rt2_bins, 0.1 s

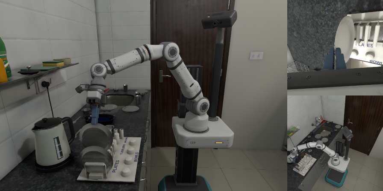R 440 -535 1098, 50 -3 -86, -86 4 -50, 4. Base. Camera 1129 -305 1419, -96 -3 -29, -3 100 -2

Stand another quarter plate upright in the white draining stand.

0 128 128 122 129 127 129 255 128 128 128
